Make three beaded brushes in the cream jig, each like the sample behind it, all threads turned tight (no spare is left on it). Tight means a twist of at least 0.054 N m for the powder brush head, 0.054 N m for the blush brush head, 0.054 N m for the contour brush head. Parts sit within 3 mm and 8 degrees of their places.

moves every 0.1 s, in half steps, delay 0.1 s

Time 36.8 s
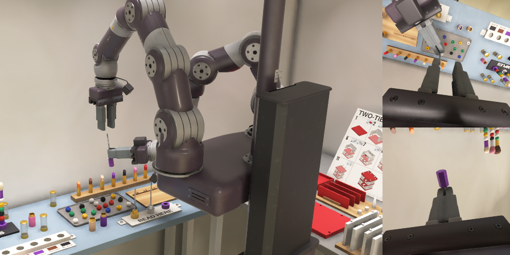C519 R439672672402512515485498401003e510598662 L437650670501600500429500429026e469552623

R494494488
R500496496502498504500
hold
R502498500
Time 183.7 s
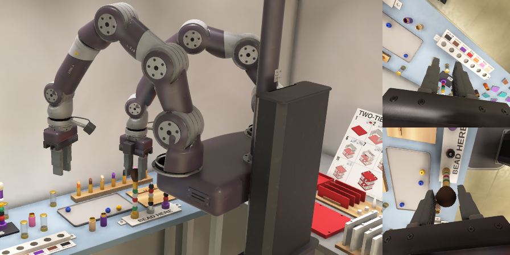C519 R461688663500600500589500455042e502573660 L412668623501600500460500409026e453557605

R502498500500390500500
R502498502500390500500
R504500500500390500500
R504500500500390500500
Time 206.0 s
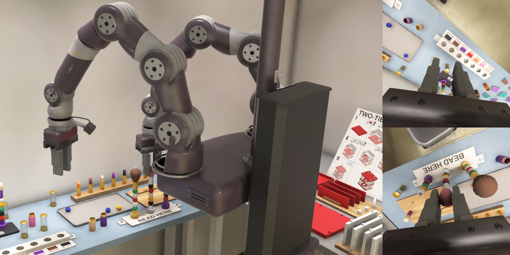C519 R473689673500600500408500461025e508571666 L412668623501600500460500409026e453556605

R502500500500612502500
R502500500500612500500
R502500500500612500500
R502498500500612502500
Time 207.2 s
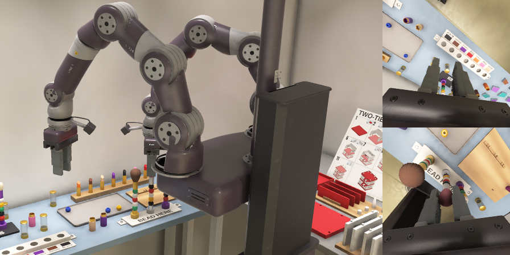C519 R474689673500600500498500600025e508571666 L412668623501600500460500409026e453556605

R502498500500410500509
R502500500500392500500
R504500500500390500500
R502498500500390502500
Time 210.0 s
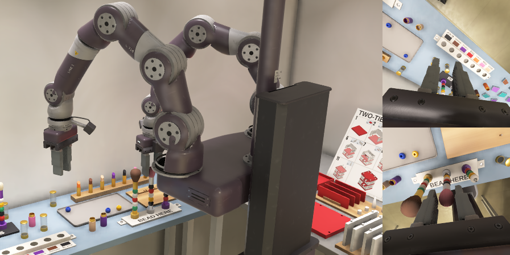C519 R473689673500600500575500566034e507571667 L412668623501600500460500409026e453556605

R504500500500464500487
R502500500500526502500
R502498500500582502500
R502498500500608500500
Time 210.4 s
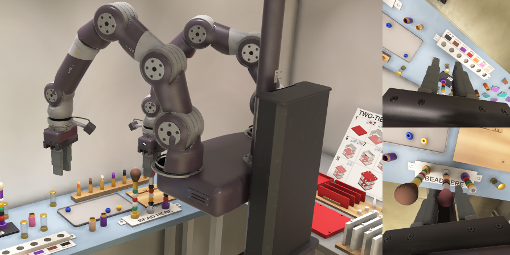C519 R473690673500600500556500583034e507571667 L412668623501600500460500409026e453556605

R502498500500612500500
R502498498500612500500
R502498498500612500494
R502498500500612500500
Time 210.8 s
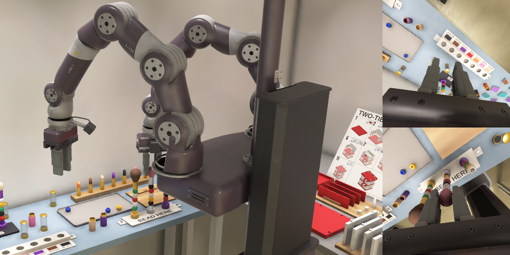C519 R473689673500600500599500517025e507570666 L412668623501600500460500409026e453556605

R502500500498612500500
R502500500498612502500
R504498500500612502500
R504498500500612500500
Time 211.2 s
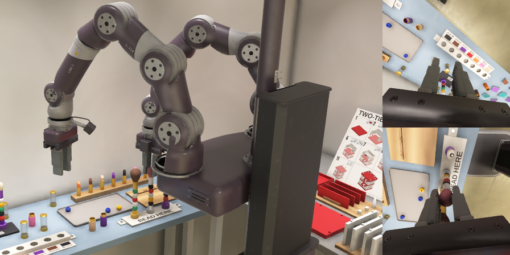C519 R473689673500600500579500439025e507571667 L412668623501600500460500409026e453556605

R502498500500612500500
R502498500500614500500
R502498500498614500500
R502498500498612500500e506504500 Le500498500
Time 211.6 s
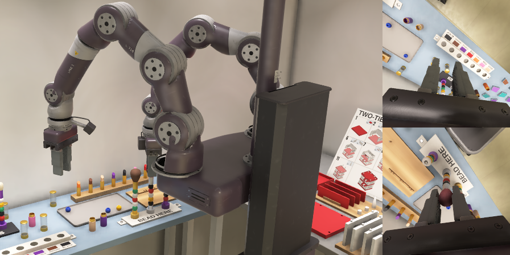C519 R474689673500600500508500400025e507570666 L412668623501600500460500409026e453556605

R502498500500612500500
R502498498500612502500
R502498498500612502500
R502498500498612502500
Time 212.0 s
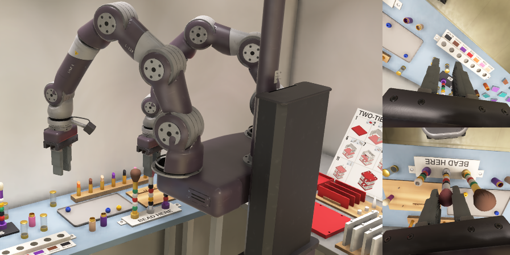C519 R473689673500600500432500427025e508571666 L412668623501600500460500409026e453556605

R502500500498612502500
R502500500498612500500
R502498500500612500500
R502498500500612502500
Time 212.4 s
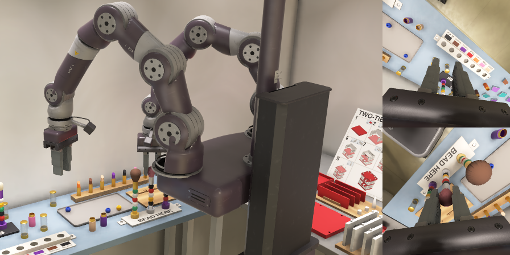C519 R473689673500600500401500511025e508571666 L412668623501600500460500409026e453556605

R504498500500612502500
R502500500500612502500
R502498500500612500500
R502498500500612500500
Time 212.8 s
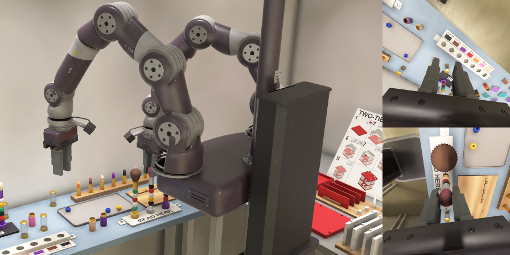C519 R474690673500600500433500574025e508571666 L412668623501600500460500409026e453556605

R502498500500604500500
R502498500500566500500
R502498500500524502500
R502498500500504502500
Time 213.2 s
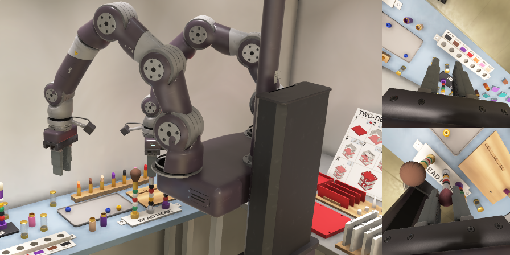C519 R473690673500600500495500600025e508571666 L412668623501600500460500409026e453556605

hold
R502498500500492500510
R502498500500454500509
R504500500500414500500
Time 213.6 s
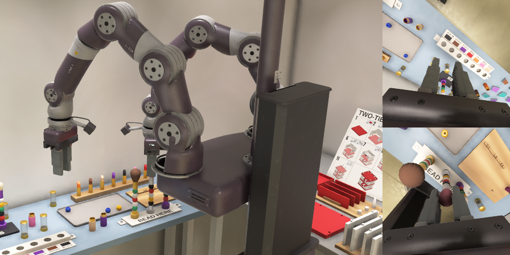C519 R473689673499600500495500600034e508571666 L412668623501600500460500409026e453556605

R504500500500394500500
R504498500500390500500
R502498500500390500500
R502498500500390500500
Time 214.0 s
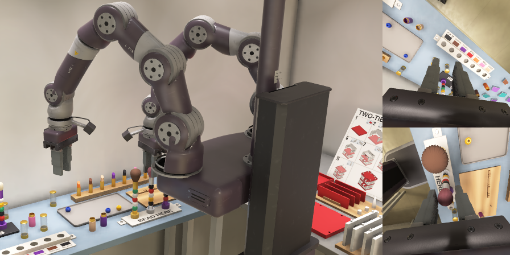C519 R474690673500600500431500573034e508571667 L412668623501600500460500409026e453556605

R502498498500390500500
R502498498500390502500
R502498500500390502500
R504498502502390500500
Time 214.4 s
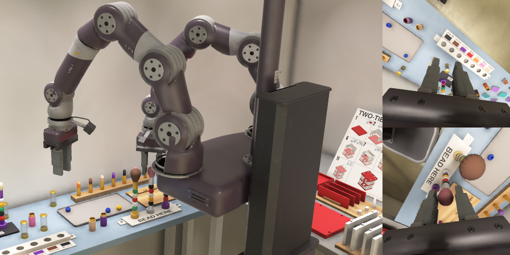C519 R473690673500600500400500500034e508571666 L412668623501600500460500409026e453556605

R504500500502390500500
R502500500500390500500
R502498500500390500500
R502498500500392500500
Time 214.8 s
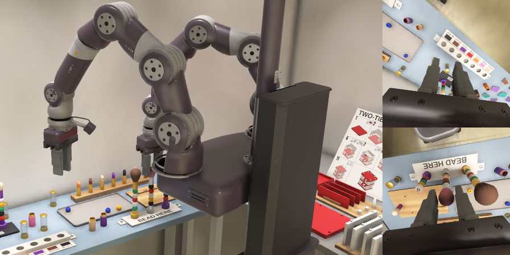C519 R474690673499600500432500427034e508571666 L412668623501600500460500409026e453556605

R502498500500390500500
R502498500502390500500
R502498500502390500500
R504498500500390500500
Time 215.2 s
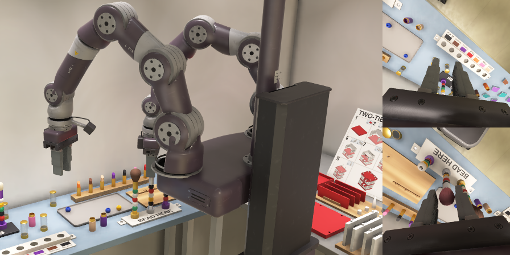C519 R473690673500600500505500400034e508571667 L412668623501600500460500409026e453556605

R502498500500390500500
R502498500500390500500
R502500500502390500500
R504500500502390500500
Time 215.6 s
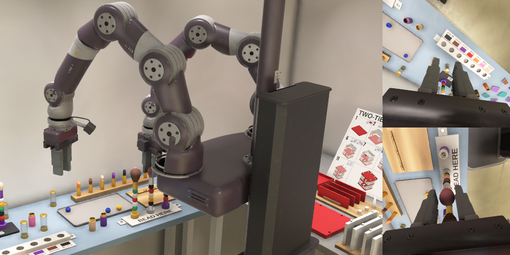C519 R473689673500600500576500435034e507571667 L412668623501600500460500409026e453556605

R504498500500390500500
R502498500500390500500
R502498500500390500500
R502498500500390502500
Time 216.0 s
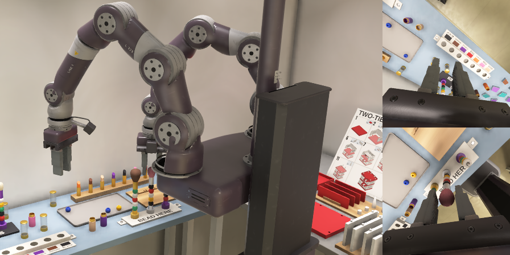C519 R473690673500600500599500511034e507571666 L412668623501600500460500409026e453556605

R504498500500390502500
R504500500500396500500
R502500500500424500500
R502498500500464500487
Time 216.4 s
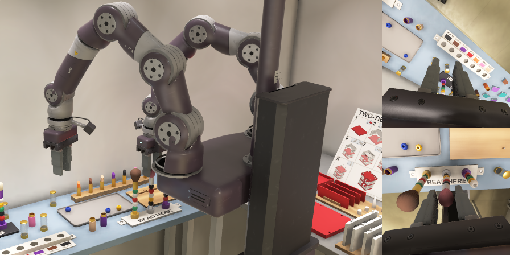C519 R474690673500600500561500579034e507571667 L412668623501600500460500409026e453556605

R502498500500526500500
R502498500500580500500
R502498500500606500500
R502498498500612502500
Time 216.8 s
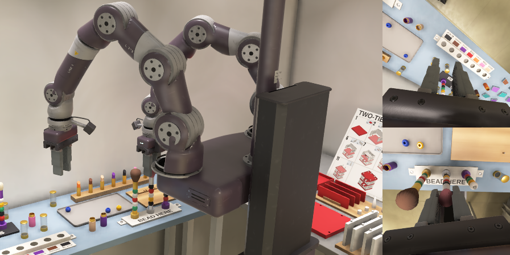C519 R473690673500600500570500572025e507571667 L412668623501600500460500409026e453556605

R502498498500612502494
R504498500500612500500
R502498500498612500500
R502498500498610500500
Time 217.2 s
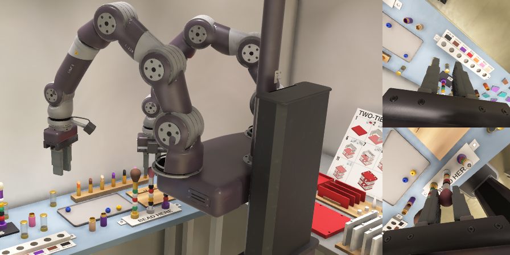C519 R474690673500600500600500497025e507571666 L412668623501600500460500409026e453556605

R502498500500610500500
R502498500500610500500
R502498500500612502500
R502498500500612502500
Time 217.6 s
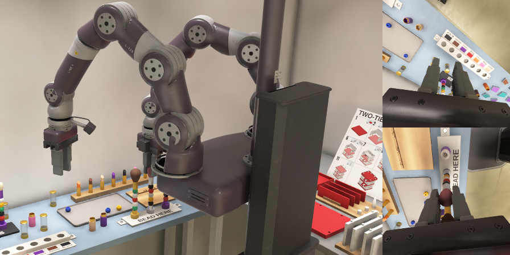C519 R473690673500600500566500425025e507571667 L412668623501600500460500409026e453556605

R502498500500610500500
R502498500500610500500
R502498500500610500500
R504498500498610500500
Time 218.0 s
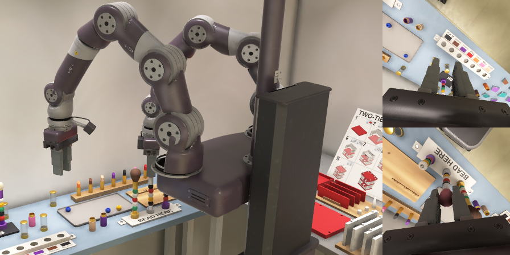C519 R473690673500600500490500400025e507571666 L412668623501600500460500409026e453556605

R504498500498610502500
R502498498500612502500
R502498498500612500500
R502500500498612500500
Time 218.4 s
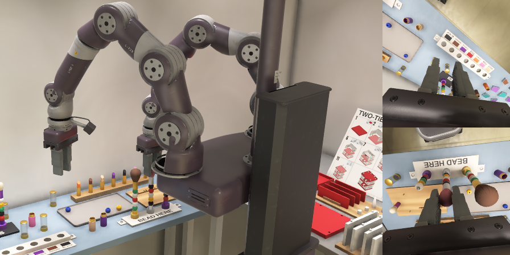C519 R474690673500600500421500438025e507571666 L412668623501600500460500409026e453556605

R502500500498610502500
R502498500500610502500
R502498500500610502500
R500498500500610502500e506504498 Le498500500
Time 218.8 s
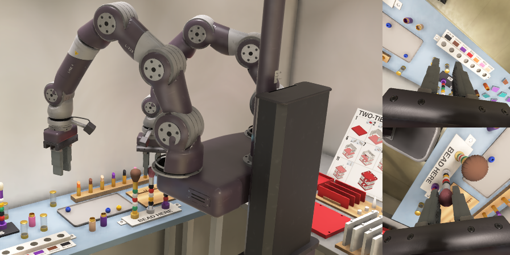C519 R474690673500600500401500516025e507571667 L412668623501600500460500409026e453556605

R500498500500612500500
R502498500500604500500
R504498500500564502500
R504498500500526502500
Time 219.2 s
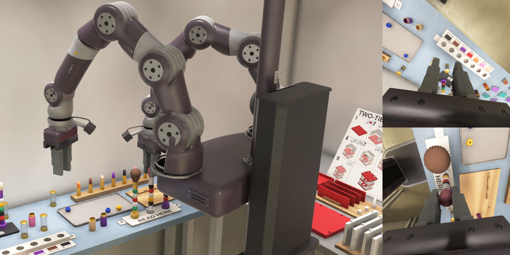C519 R473690673500600500442500582025e508571667 L412668623501600500460500409026e453556605

R504498500500506500500
hold
R502498500500500500510
R502498500500500500509
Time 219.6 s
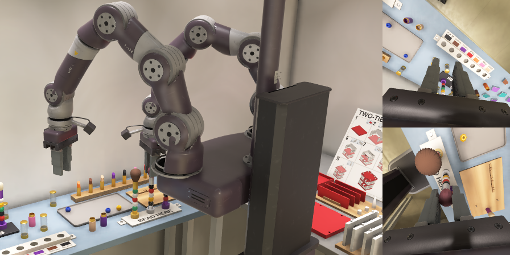C519 R474690673499600500452500588025e508571666 L412668623501600500460500409026e453556605

hold
hold
R502496500
R502484500500496500500
R504466502500492500500
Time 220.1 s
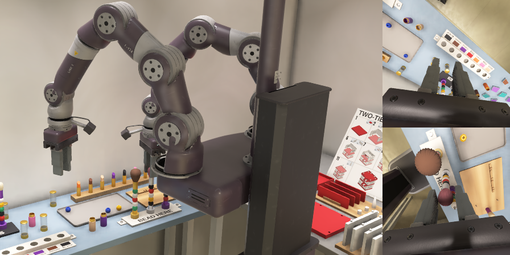C519 R473689673499600500452500588034e508571666 L412668623501600500460500409026e453556605

R510448510500482498500
R514442522500472498497
R521464540500466498500
R527492558500464498500
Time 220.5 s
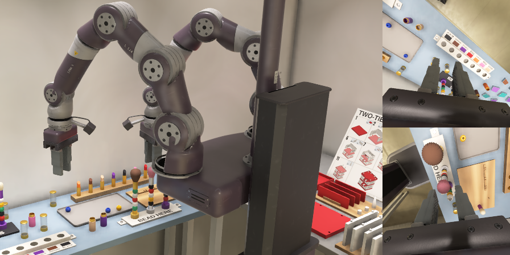C519 R475680676500600500441500581031e513565667 L412668623501600500460500409026e453556605

R531510568500462500500
R533512570502462500500
R533512570502462500500
R533512568502462500500
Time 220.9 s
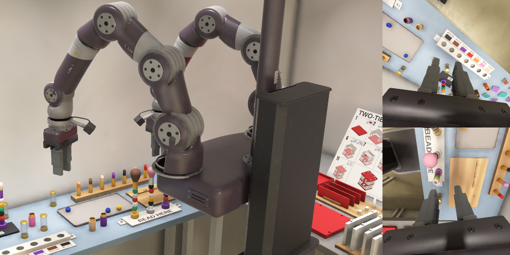C519 R480680689500600500421500562031e516564674 L412668623501600500460500409026e453556605

R533512568500460500500
R533512568500460500500
R531514568502462500500
R531514566502462498500
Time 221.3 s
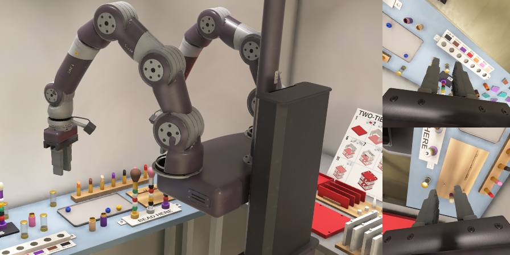C519 R487683704500600499407500536031e519566683 L412668623501600500460500409026e453556605

R529518564502460498500
R527524558502462500500
R525538552502462500500
R521552544500462500500
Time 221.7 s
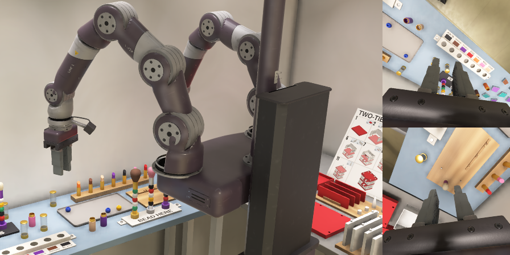C519 R493688719500600500400500505031e521572694 L412668623501600500460500409026e453556605

R516570530500464500500
R510582518502466500500
R504570508502476500500
R502548502502486502500
